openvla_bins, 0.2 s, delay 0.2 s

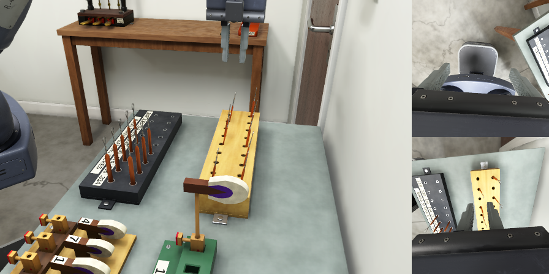R 58 -168 741, -1 87 50, 98 10 -15, 24. L -317 -364 900, 0 87 50, 63 39 -68, 110. Camera 417, 0 -87 -50

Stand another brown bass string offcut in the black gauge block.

138 154 147 128 128 128 56 128 128 128 128 128 128 255
